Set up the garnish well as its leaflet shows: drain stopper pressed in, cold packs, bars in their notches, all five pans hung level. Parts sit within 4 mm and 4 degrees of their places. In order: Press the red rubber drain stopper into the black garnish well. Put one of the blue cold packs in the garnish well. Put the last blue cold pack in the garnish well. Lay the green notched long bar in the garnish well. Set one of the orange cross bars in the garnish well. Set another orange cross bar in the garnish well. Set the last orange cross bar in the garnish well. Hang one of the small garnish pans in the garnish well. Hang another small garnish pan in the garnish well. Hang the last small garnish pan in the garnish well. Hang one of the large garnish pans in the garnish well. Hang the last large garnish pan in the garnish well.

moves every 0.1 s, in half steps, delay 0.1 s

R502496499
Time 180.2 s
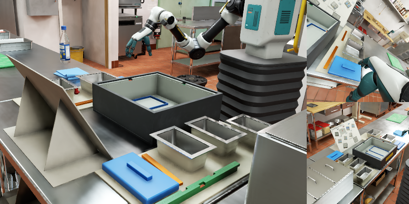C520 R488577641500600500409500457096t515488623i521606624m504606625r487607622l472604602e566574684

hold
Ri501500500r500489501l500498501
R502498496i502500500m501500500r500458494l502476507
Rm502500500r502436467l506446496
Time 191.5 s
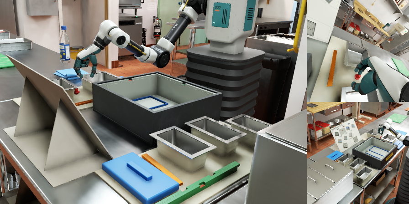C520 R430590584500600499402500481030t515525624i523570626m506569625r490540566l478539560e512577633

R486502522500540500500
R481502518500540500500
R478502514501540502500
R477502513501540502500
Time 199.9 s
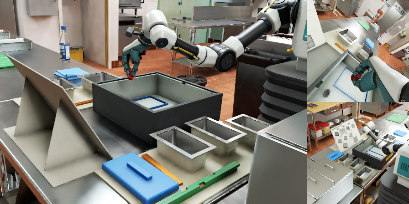C520 R483573538500600500430500572007t516535624i524556625m506558625r489543556l478542551e569557548

hold
hold
hold
hold
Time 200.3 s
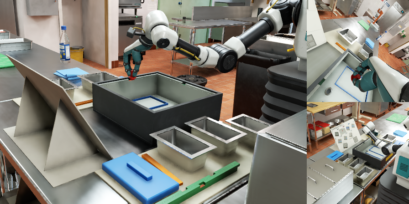C520 R484573537500600500431500572007t516535624i524556625m506558625r489543556l478542551e570557546

hold
hold
hold
hold
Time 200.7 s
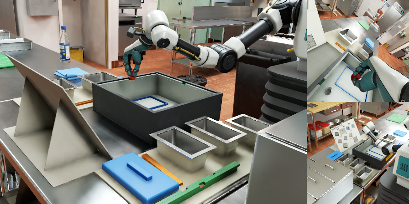C520 R484573537500600500431500572007t516535624i524556625m506558625r489543556l478542551e570557546

R504520488501496502500
R508546473501490502500
R512574456502484503500
R512586449502482503500
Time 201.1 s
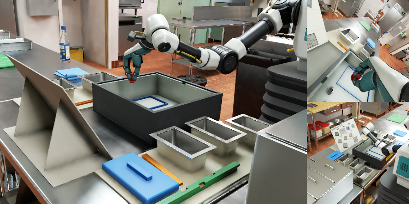C520 R484578535500600500428499570007t516535624i524556625m506558625r489543556l478542551e572559545

R512594446502480503500
R510590450502482503500
R509574463502486503500t501515494i498492497m500492496
R508552476t501517494i498491497m500491496
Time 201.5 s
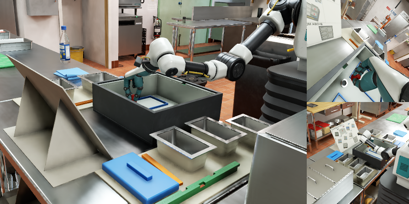C520 R486596525498600502420497560007t516535624i524556625m506558625r489543556l478542551e579565542

R506526491499496503500t501518493
hold
Ri498491496m499490495
hold
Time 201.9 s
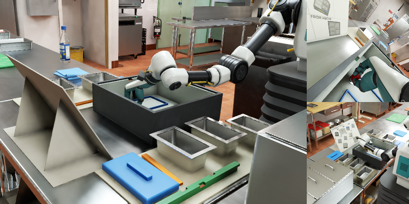C520 R486604521496600503418495557007t516535624i523556626m506558625r489543556l478542551e581567541

R502496499
hold
hold
hold
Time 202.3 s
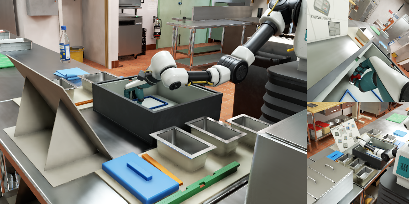C520 R486604521496600502418495557006t516535624i523556625m505558625r489543556l478542551e581566541

R504496499
R504498499
R507502500503500501500
R504504499
R504506499
R503506501
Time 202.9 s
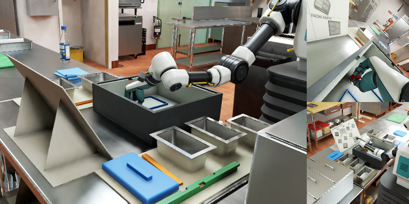C520 R486605521496600504418495557006t516535624i523556625m505558625r489543556l478542551e581567541

R504508499
R503506501
R503504501
hold
